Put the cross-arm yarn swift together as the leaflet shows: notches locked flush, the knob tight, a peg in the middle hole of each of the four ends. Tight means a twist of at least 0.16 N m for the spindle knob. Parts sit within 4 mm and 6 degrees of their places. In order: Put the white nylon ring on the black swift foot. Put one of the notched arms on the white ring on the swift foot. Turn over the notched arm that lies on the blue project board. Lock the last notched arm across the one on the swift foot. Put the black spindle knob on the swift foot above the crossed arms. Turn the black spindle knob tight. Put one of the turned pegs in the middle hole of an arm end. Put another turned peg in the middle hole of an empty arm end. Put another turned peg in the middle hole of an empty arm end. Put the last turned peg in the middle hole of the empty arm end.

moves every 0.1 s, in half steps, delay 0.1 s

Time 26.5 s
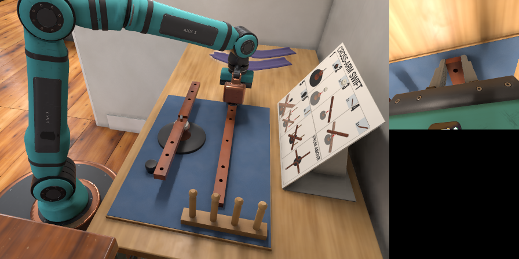C540 R540648464499600498598500480030

hold
hold
hold
R498498500500500500515
R498498500500500500514
hold
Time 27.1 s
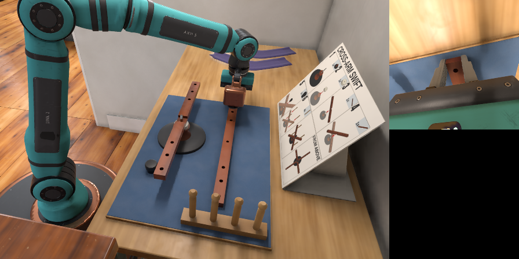C540 R541649463500600500598500479030

hold
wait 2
R497468489
R493444471500500498505
R485438435
R477452400500500500497
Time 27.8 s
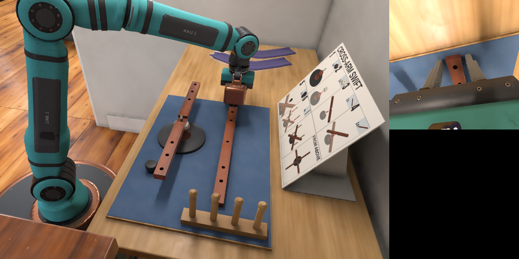C540 R541646462500600500598500479049

R473470374
R469482365
R468486361500500500500
R468486361
R468488361
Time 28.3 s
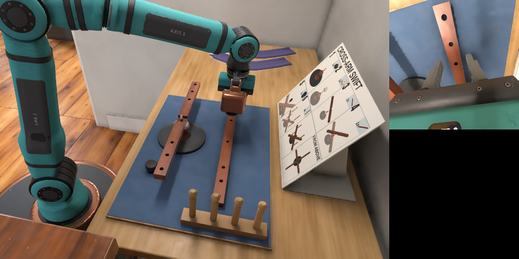C540 R536639438500600500598500480049

R468488361
R468492361
R470500367
R477516398
R485530433
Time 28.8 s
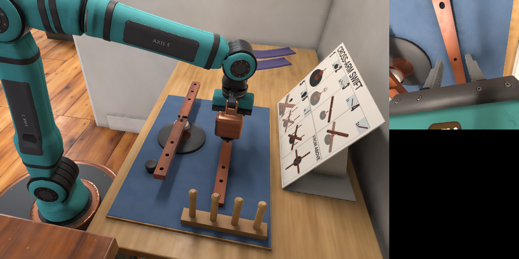C540 R529638409500600501598500480046

R492528467
hold
hold
hold
hold
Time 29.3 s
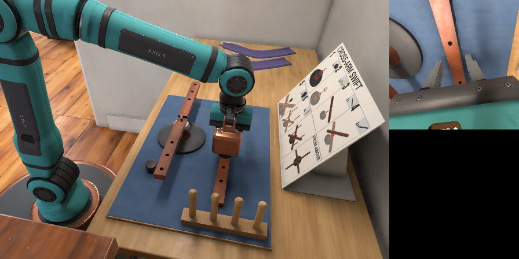C540 R528642401500600500598500480046

hold
hold
R498498501
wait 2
R500518502
R500534502
R498542501
R498536501
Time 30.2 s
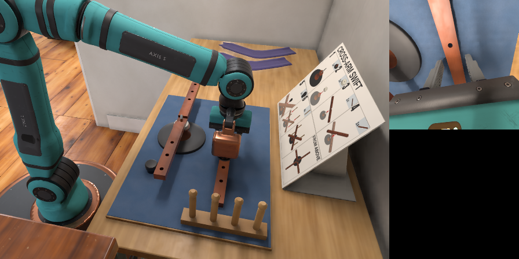C540 R528646401500600500598500480046

R498522501
hold
hold
R498498500500500500474
hold
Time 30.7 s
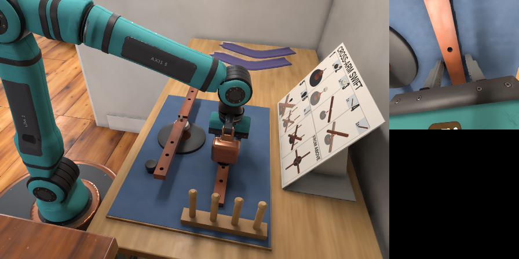C540 R528650401500600500598500480045

hold
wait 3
R498476500500492500500
R498454500500484500500
R498434501500472498500
R496426501500462498500
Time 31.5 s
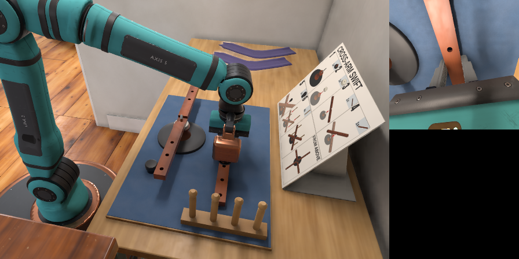C540 R528647401500600500599500483030

R496422501500456500500
R493422502500452500500
R493422504500452500500
R490424506500452500500
R488424507500452500500
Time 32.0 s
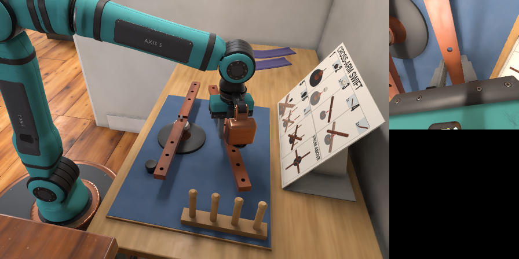C540 R527632401500600500599500515030

R484424508500452500500
R479426511500452500500
R474428514500452500500
R464438520502452500500
R455448526502452500500
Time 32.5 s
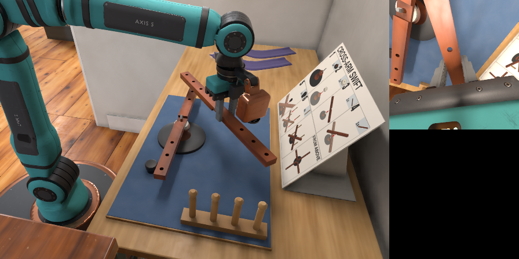C540 R524617403500600500587500549030

R445468530502452500500
R440486535500452500500
R438508536500452500500
R438520536500452500500
R441530533500452500500
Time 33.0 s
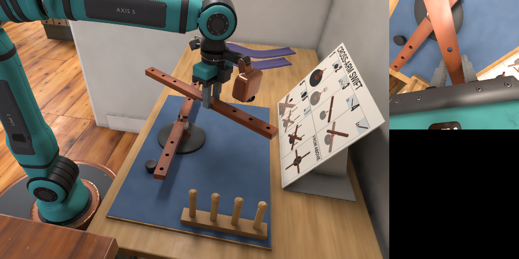C540 R513611410500600500565500576030

R445538530500452500500
R455548526502452500500
R464554520502454500500
R476554513502460500500
R486546507500470500500
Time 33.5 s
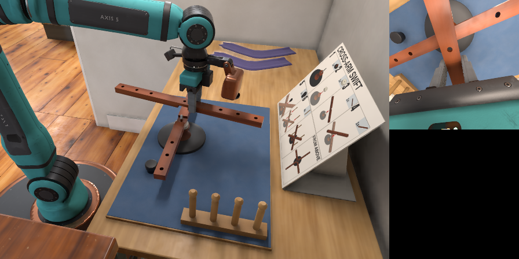C540 R503620416500600500534500594030

R493528502
R496512501500492500500
hold
hold
hold
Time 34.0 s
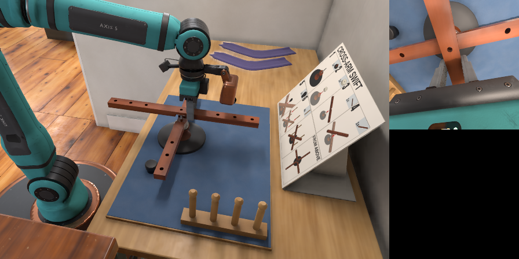C540 R501627417500600500520500598030

R498498500
R500502500
R500506500
R498510500
R498512500
R498512500
R498512500
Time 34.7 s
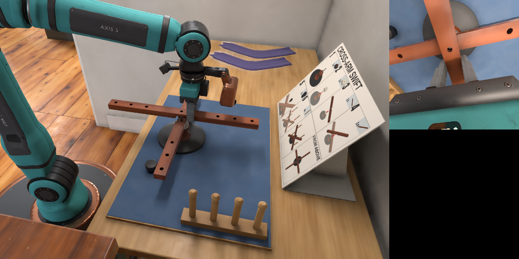C540 R501628417500600500520500598030

R498512500
R498510500
R498510500
R498510500
R498512500
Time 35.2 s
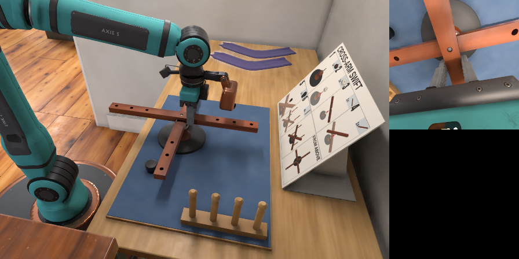C540 R501631416500600500520500598030

R498512500
R498512500
R498510501
R498506501
hold
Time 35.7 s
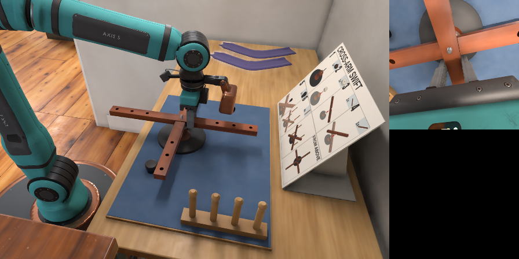C540 R501635416500600500520500598030

hold
R498500500500502500515
hold
hold
hold
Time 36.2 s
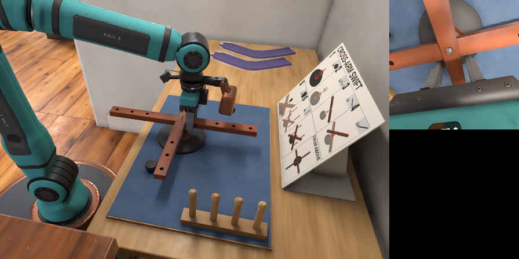C540 R501635417500600500521500598045

hold
hold
R497466497500498500506
R490436489500496500500
R466428461500490498500
R440444432500486500500
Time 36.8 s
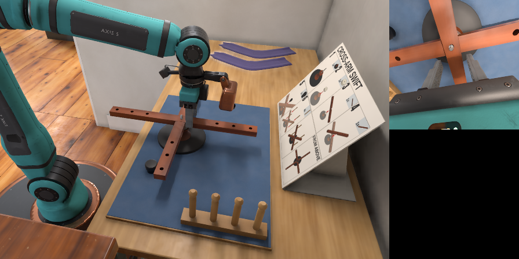C540 R500629415500600500520500598051

R422472407500484500500
R413494399500484500500
R410510394500484500500
R410522396498484500500
R416546404498484501500
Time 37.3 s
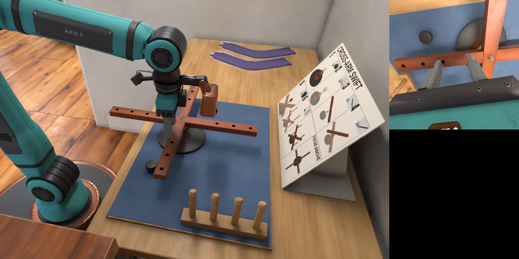C540 R485625396501600501509499600051

R429568419498484501500
R452576445498486501500
R472568471
R488546489
hold
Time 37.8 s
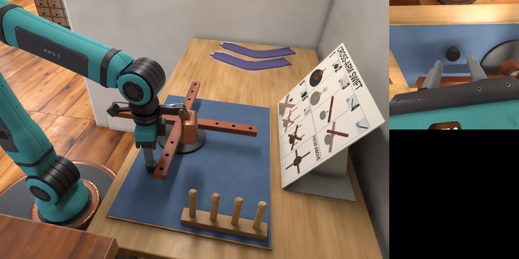C540 R473638383500600500499500600051

hold
R498500500
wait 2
R498514500500494500500
R498528500500492500500
R498536500500492500500
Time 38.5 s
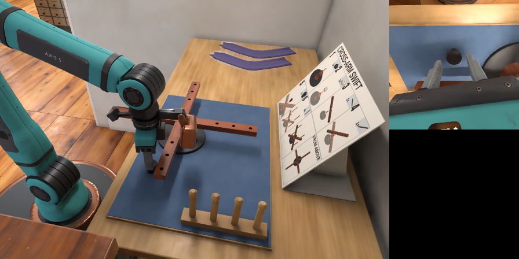C540 R473641383500600500498500600051

R498530500
R498518500
hold
hold
R498500501500500500474
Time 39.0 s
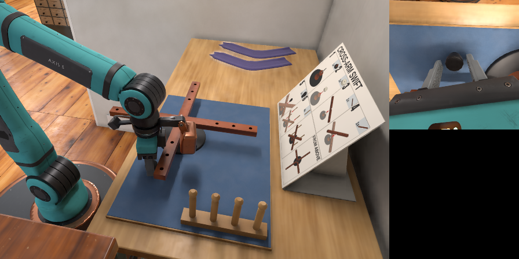C540 R473647383500600500495500600051

hold
hold
hold
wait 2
R500472500500492500500
R500446502500484500500
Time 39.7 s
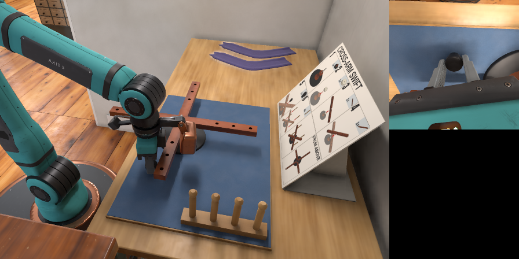C540 R473647383500600500495500600034

R502418507500474498500
R505404512500464500500
R511402523500458500500
R517404533500456500500
R527418552502456500500
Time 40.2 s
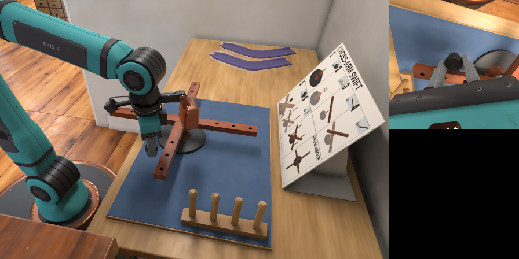C540 R475630385500600500472500596034

R534432564502456500500
R543452576502454500500
R546470583500454500500
R548486590500456500500
R550496592502456500500
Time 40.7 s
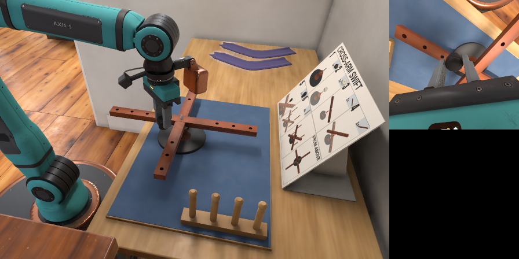C540 R483618399500600499442501582034

R550504592502456500500
R547512586502456499500
R535522566502464499500
R523528543502476499500
R509524521502488500500
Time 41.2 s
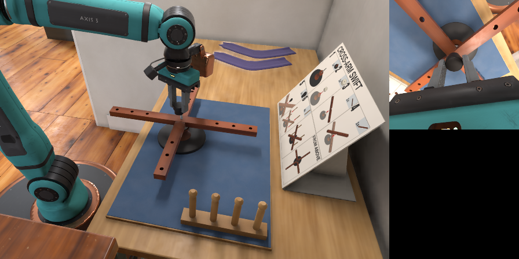C540 R492620416500600500421500561034

R502514507500494500500
R500502502
hold
hold
R498500500
R498504500
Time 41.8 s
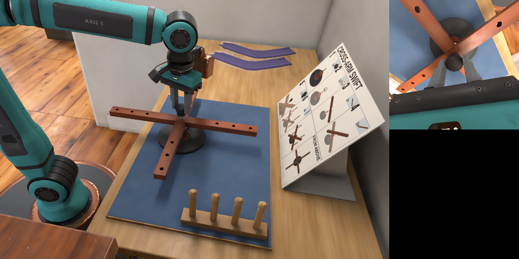C540 R493623418500600500418500558034

R498508500
R500510500
R500510500
R498510500
R498508500
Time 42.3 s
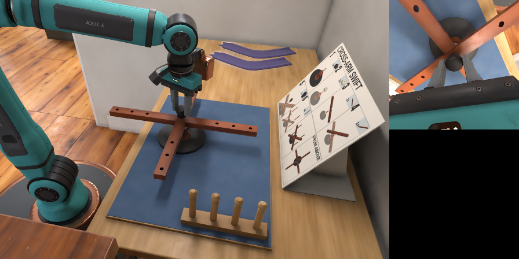C540 R493625418500600500418500558034

hold
R498502500
R498498500
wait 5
R498498500500542500500
R498498500500586500500
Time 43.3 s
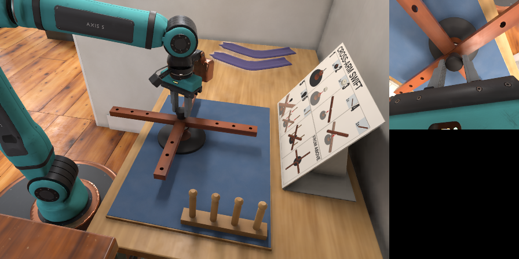C540 R493626418500600500418500558034

R498498500500618500500
R498498501500628500500
R498498501500628500500
R498498501500630500500
R498498501500630500500
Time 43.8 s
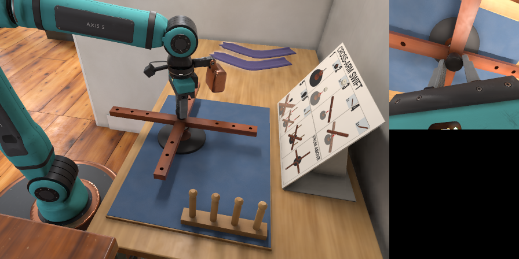C540 R493626418500600500480500598034

R498498501500630500500
R498498501500630500500
R498498501500630500500
R498498501500630500500
R498498501500630500500
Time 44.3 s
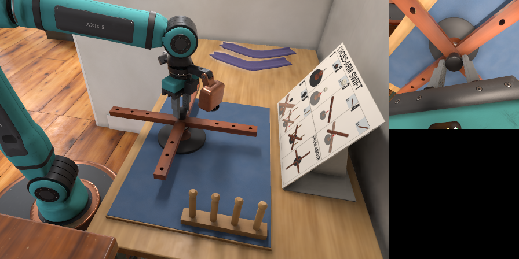C540 R493626418500600500568500573034

R498498501500630500500
R498498501500630500500
R498498501500630500500
R498498501500632500500
R498498501500632500500
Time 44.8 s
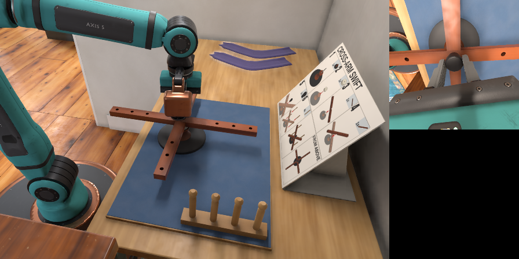C540 R493626418500600500599500487034

R498498500500630500500
R498498500500630500500
R498498500500624500500
R498498501500588500500
hold
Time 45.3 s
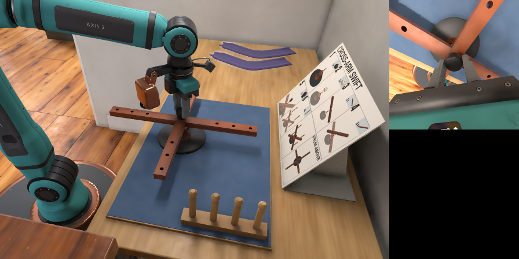C540 R493626418500600500547500411034

R498498501500516500500
hold
hold
hold
R498498500500500500515
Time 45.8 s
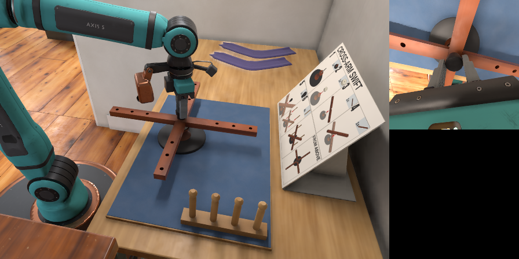C540 R493626418500600500527500404034

R498498500500500500509
hold
hold
R498498500500476500500
R498498501500432500500
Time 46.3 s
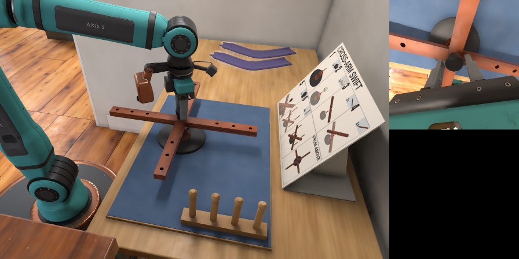C540 R493626418500600500527500404043

R498498501500392500500
R498498500500368500500
R498498500500360498500
R498498500500360498500
R498498500500360498500
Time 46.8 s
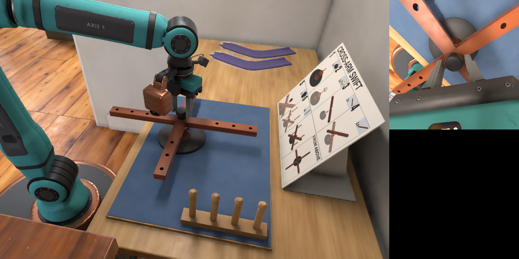C540 R493626418500600500589500454043

R498498500500360500500
R498498500500360500500
R498498500500360500500
R498498501500360498500
R498498501500360498500
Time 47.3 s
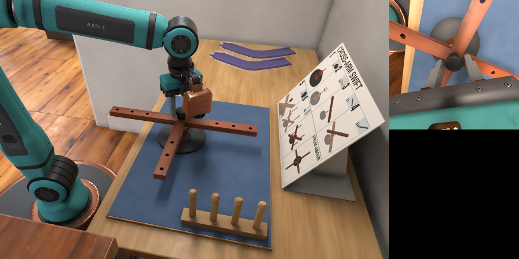C540 R493626418499600500586500551043

R498498500500358498500
R498498500500358498500
R498498500500360498500
R498498500500360498500
R498498500500360500500
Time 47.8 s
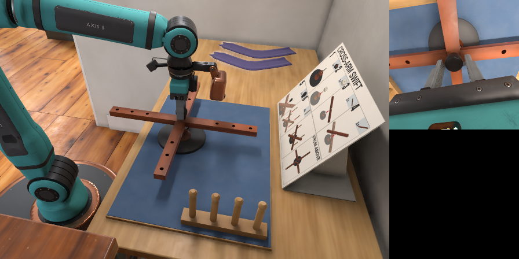C540 R493626418500600500500500600043

R498498500500360500500
R498498500500360500500
R498498500500360500500
R498498500500360500500
R498498500500360500500
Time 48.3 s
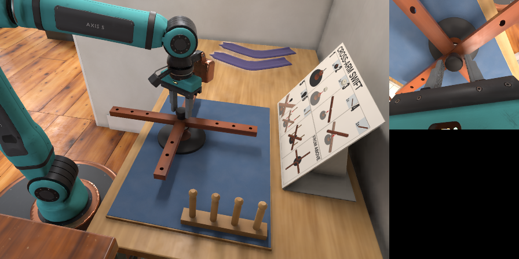C540 R493626418500600500414500552043

R498498500500360500500
R498498500500360500500
R500498500500360500500
R500498500500360500500
R500498500500358500500
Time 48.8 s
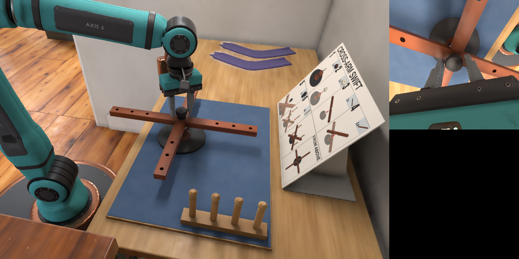C540 R493626418500600500412500453043

R498498500500358500500
R498498500500384500500
R498498501500428500500
hold
hold
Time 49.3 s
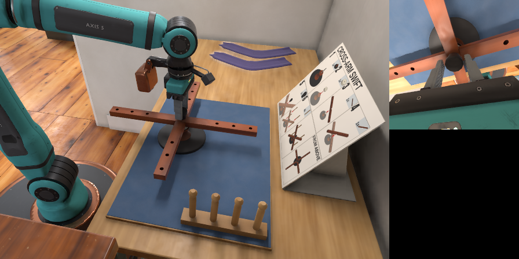C540 R493626418500600501474501404043

R498496500498498500481
hold
hold
R498498500500502500500
R498498500500526500500
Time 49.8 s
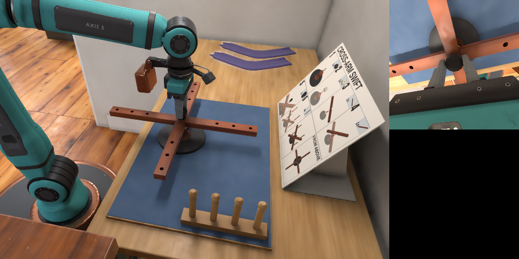C540 R493626418500600500476500403034

R498498500500568500500
R498498500500608500500
R498498500500632500500
R498498501500638500500
R498498501502640500500
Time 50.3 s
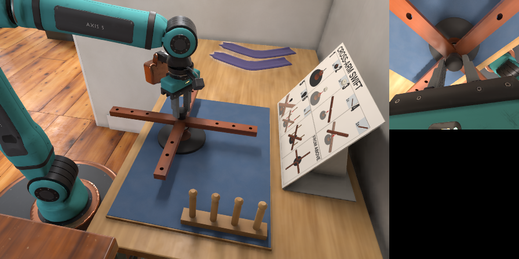C540 R493626418500600500424500435034

R498498501502640500500
R498498500502640500500
R498498500500640500500
R498498500500640500500
R498498500500642500500
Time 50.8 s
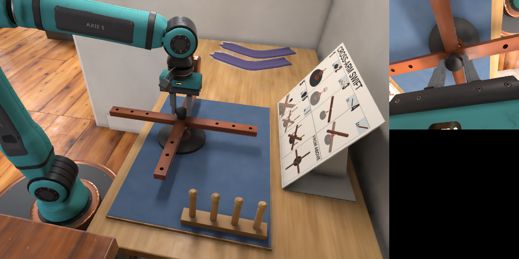C540 R493626418500600500405500531034

R498498501500642500500
R498498501500640500500
R498498501500640500500
R498498500500640500500
R498498500500640500500
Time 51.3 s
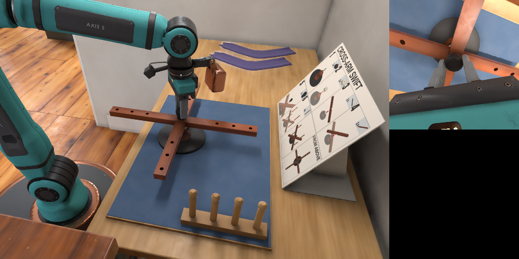C540 R493626418500600500477500597034

R498498500500640500500
R498498500500640500500
R498498501500642500500
R498498501500642500500
R498498501500642500500
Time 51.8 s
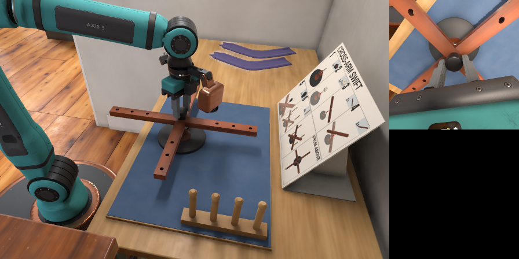C540 R493626418500600500572500570034

R498498500500640500500
R498498500500640500500
R498498500500640500500
R498498500500640500500
R498498500500640500500
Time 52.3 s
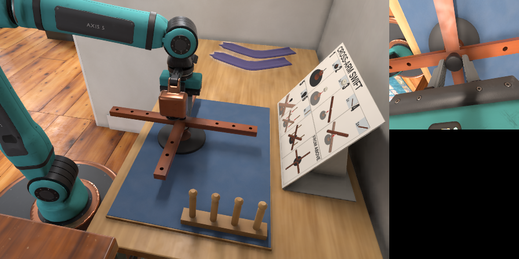C540 R493626418500600500597500474034

R498498500500640500500
R498498500500640500500
R498498500500616500500
R498498500500574500500
hold
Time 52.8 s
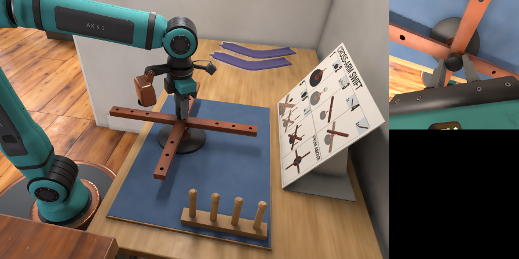C540 R493626418500600500535500406034

hold
hold
hold
R498498500500500500515
R498498500500500500509
hold
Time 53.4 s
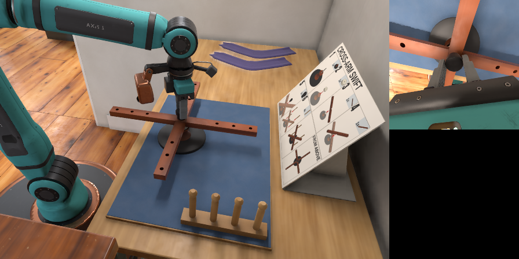C540 R493626418500600500527500404039

hold
R498498501500492500500
R498498501500454500500
R498498501500410500500
R498498500500378500500
